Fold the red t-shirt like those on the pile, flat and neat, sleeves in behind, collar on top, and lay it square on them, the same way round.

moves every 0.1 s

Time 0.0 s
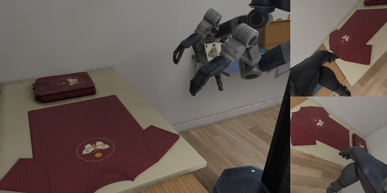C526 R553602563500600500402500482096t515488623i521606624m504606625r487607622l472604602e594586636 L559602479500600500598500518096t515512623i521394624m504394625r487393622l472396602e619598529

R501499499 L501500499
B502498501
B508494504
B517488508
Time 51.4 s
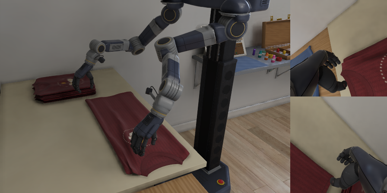C526 R418646574507600505418508444055t515512624i521582625m504581625r487581622l472584609e486606646 L503646449507600505582491556054t515488624i521419625m504418625r487418622l472416609e524578533

B492446563
B492442568
B492438572
B492436574
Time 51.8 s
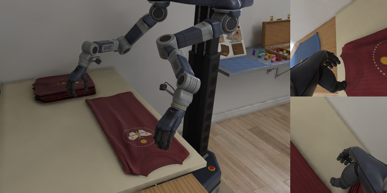C526 R413646562506600506432508428055t515512624i521582625m504581625r487581622l472584609e465606648 L523646459506600507568491573054t515488624i521419625m504418625r487418622l472416609e526578545

B492436575
B492437575
B492438573
B493440570
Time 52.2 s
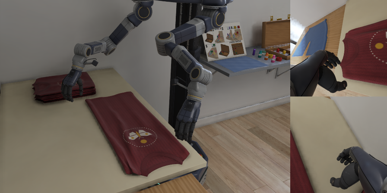C526 R411646549504600507450508414055t515512624i521582625m504581625r487581622l472584609e442606644 L541646474504600508550491586054t515488624i521419625m504418625r487418622l472416609e525578558

B493444565
B493449559
B493455553
B494462546
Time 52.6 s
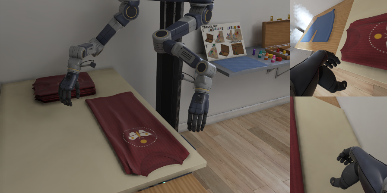C526 R411646539503600508466508406055t515512624i521582625m504581625r487581622l472584609e424606638 L553646488503600508534491594054t515488624i521419625m504418625r487418622l472416609e522578568

B495469537
B496477527
B497485517
B499493508
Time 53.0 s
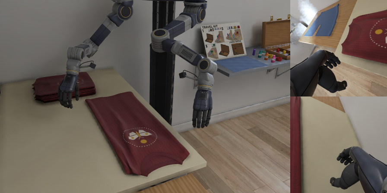C526 R412646535502600508473508404055t515512624i521582625m504581625r487581622l472584609e417606634 L557646495502600508527491596054t515488624i521419625m504418625r487418622l472416609e520578573

hold
hold
hold
hold
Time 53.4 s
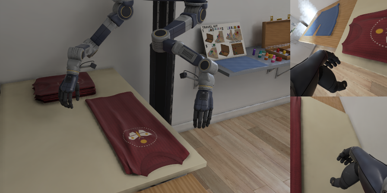C526 R413646535502600508473508404055t515512624i521582625m504581625r487581622l472584609e416606633 L558647494502600508527491596054t515488624i521419625m504418625r487418622l472416609e520578573

hold
hold
hold
L502499499499501499500
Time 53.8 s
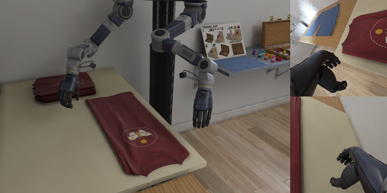C526 R412646535502600508473508404055t515512624i521582625m504581625r487581622l472584609e416606633 L557646495502600508527491596054t515488624i521419625m504418625r487418622l472416609e520578573

L503499497499501498500
L502498496498502498500e503508501
R501499501 L502497496498503497500e503512503
L502497495497504496500e503511503
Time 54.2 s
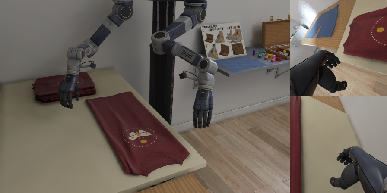C526 R413646535502600508473508404055t515512624i521582625m504581625r487581622l472584609e416606633 L558645492507600505530493595054t515488624i521419625m504418625r487418622l472416609e520581574

L501497493497504496500e504512503
L500496492497504495500e505514504
L499495491496505495500e505514504
L497493491495505495500e505514505
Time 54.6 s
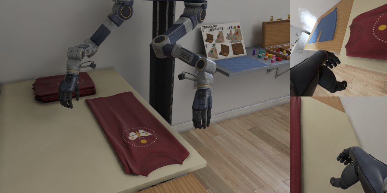C526 R413646535502600508473508404055t515512624i521582625m504581625r487581622l472584609e416606633 L558644488515599499536495593054t515488624i521419625m504418625r487418622l472416609e522587576

L495492491496505495500e506514505
L491489490496505496500e507514504
L488487490496505496500e507514504
L485485491496505497500e506512504
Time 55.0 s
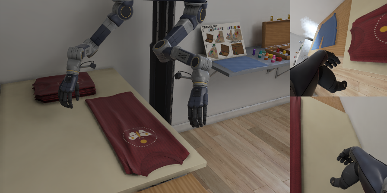C526 R413646535502600508473508404055t515512624i521582625m504581625r487581622l472584609e416606633 L553638483521597492543498590054t515488624i521419625m504418625r487418622l472416609e524593578

L482482491495504498500e506511504
L478480492495503499500e507511504
L474479494496503499500e508510503
L471480496497504499500e508510502
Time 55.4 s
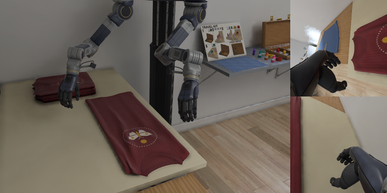C526 R413646535502600508473508404055t515512624i521582625m504581625r487581622l472584609e416606633 L542629479523596484548503588054t515488624i521419625m504418625r487418622l472416609e527598580

L468482499497504500500e508510502
L464484502497504500500e508509503
L460486505498505500500e508509503
L458490510499506500500e509509502
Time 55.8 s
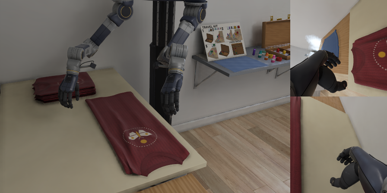C526 R413646535502600508473508404055t515512624i521582625m504581625r487581622l472584609e416606633 L525623480523595479554505584054t515488624i521419625m504418625r487418622l472416609e531603582

L457494514499506500500e509509502
L455496517500505500500e509508502
L454498521501505500500e509507500
L454499525502505501500e509505499
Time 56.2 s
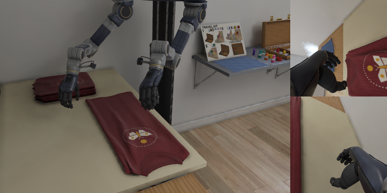C526 R412646535502600508473508404055t515512624i521582625m504581625r487581622l472584609e416606633 L504622488522595478561505579054t515488624i521419625m504418625r487418622l472416609e535607583

L455500528502504502500e509504498
L456501532503503502500e509503497
L458503535504503503500e508501496
L461505537505502503500e507500496
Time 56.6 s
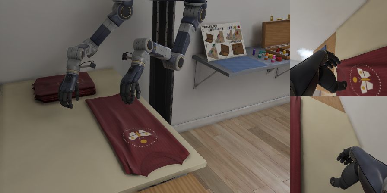C526 R412646535502600508473508404055t515512624i521582625m504581625r487581622l472584609e416606633 L484623502518597482565503576054t515488624i521419625m504418625r487418622l472416609e538608583

L465509540505501501500e507499495
L469513543506501500500e507499494
L474517544507500500500e507499494
L479519545507499499500e507498493
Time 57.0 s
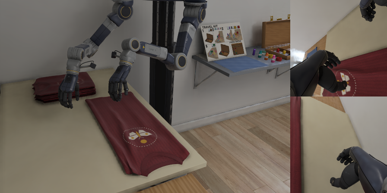C526 R412646535502600508473508404055t515512624i521582625m504581625r487581622l472584609e416606633 L470630522518598490565496576054t515488624i521419625m504418625r487418622l472416609e542609581

L484519545507498498500e507497492
L489517542507497499500e506494490
L493513537507494500500e506491488
L497508532506491501500e506488484
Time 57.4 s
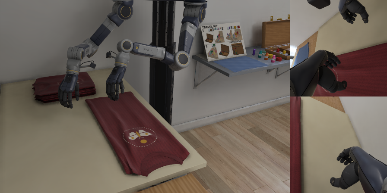C526 R412646535502600508473508404055t515512624i521582625m504581625r487581622l472584609e416606633 L465637540520598501559487580054t515488624i521419625m504418625r487418622l472416609e545606577

L500503525505489502500e507485481
L503500518504487504500e508482480
L506498511503485504500e509479479
L509498506502484504500e510478480
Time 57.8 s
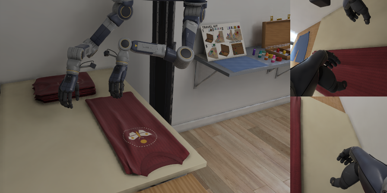C526 R412646535502600508473508404055t515512624i521582625m504581625r487581622l472584609e416606633 L467638547514599510542485589054t515488624i521419625m504418625r487418622l472416609e549599568

L512500502500483504500e511478481
L515503500499482504500e511478482
L518505498499483504500e512479484
L521506496499483503500e512479486
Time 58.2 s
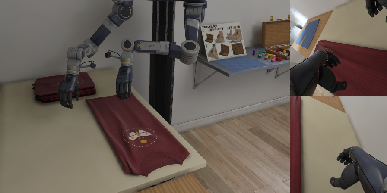C526 R412646535502600508473508404055t515512624i521582625m504581625r487581622l472584609e416606633 L473640547505599511518489598054t515488624i521419625m504418625r487418622l472416609e554590560

L523508495498483502500e510480488
L525509494498484501500e510481490
L526509494498485501500e510482491
L527509493498485500500e510483492
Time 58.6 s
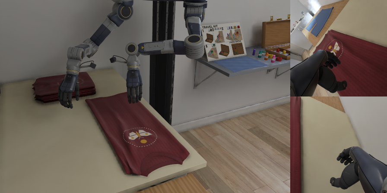C526 R412646535502600508473508404055t515512624i521582625m504581625r487581622l472584609e416606633 L484644544500600508494492599054t515488624i521419625m504418625r487418622l472416609e559581555

L528509493498486500500e509484493
L528507494498487500500e509484494
L527507494498488500500e507488496
L525506494497489499500e505490497
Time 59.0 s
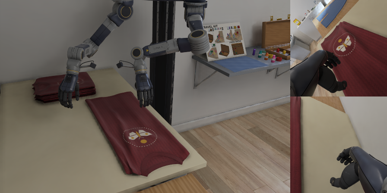C526 R413646535502600508473508404055t515512624i521582625m504581625r487581622l472584609e416606633 L496648540499600505474495596054t515488624i521419625m504418625r487418622l472416609e563574553

L524505495497490499500e505490497
L521504496498491499500e505490497
L518504496498493499500e504492498
L515503497498494499500e502495499
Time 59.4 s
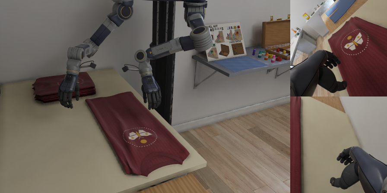C526 R412646535502600508473508404055t515512624i521582625m504581625r487581622l472584609e416606633 L504650538500600501462499592054t515488624i521419625m504418625r487418622l472416609e566570552

L512502499499495500500e502496499
L508500500e502496499
L504499500500499500500
hold
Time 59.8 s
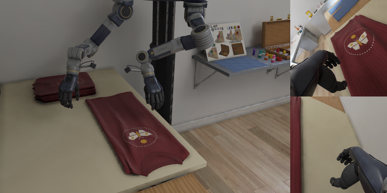C526 R413646535502600508473508404055t515512624i521582625m504581625r487581622l472584609e416606633 L507650537500600500458500591054t515488624i521419625m504418625r487418622l472416609e567569551

hold
L501500501
R502499499500499500500
R507497495499497500500e504501493
R514495488499493501500e509503487
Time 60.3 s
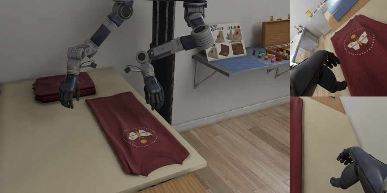C526 R414645533502600507477508403055t515512624i521582625m504581625r487581622l472584609e417606632 L507650538500600500458500591054t515488624i521419625m504418625r487418622l472416609e567569551

R521495482498488501500e513504481
R528495477498485501500e518506478
R535497476498483501500e523507475
R540500477497481500500e527508476
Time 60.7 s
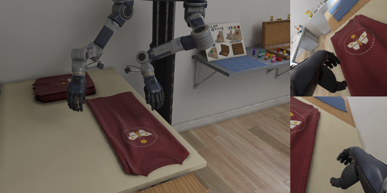C526 R427644522499600505501505400055t515512624i521582625m504581625r487581622l472584609e425609623 L507650537500600500458500591054t515488624i521419625m504418625r487418622l472416609e567569551

R543502480497480500500e530508478
R545506483497480500500e531507480
R544509488498482499500e530506484
R540509492498484499500e527505487
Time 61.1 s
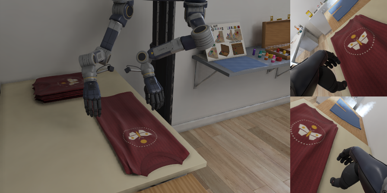C526 R447647515500600502530502405055t515512624i521582625m504581625r487581622l472584609e438612615 L507650537500600500458500591054t515488624i521419625m504418625r487418622l472416609e567569551

R533509496498486499500e522504491
R524507499499490500500e516503494
R514504500500495500500e509501496
hold
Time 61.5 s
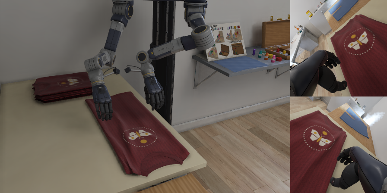C526 R455650514500600501542501409055t515512624i521582625m504581625r487581622l472584609e445614612 L507650537500600500458500591054t515488624i521419625m504418625r487418622l472416609e567569551

R501499501
hold
hold
R500503501 L500503501
R501507501499500500500 L500507501
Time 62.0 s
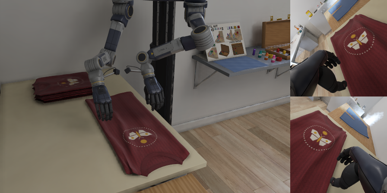C526 R455651514500600500541500409055t515512624i521582625m504581625r487581622l472584609e445614612 L507651538500600500458500591054t515488624i521419625m504418625r487418622l472416609e567569551

R501511501 L500511501499500500500
R500513501 L501513501
R500515501 L501516501
R500517501 L500517501499500499500
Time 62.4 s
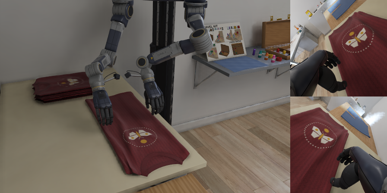C526 R455658514500600500542500409055t515512624i521582625m504581625r487581622l472584609e446615613 L507658537500600499458501591054t515488624i521419625m504418625r487418622l472416609e566573552

R500518501 L500517501e493509503
R500517501499500500500 L500516501e494508503
R500516501 L501516501e495508503
R501514502 L501514501499500500500e495508503
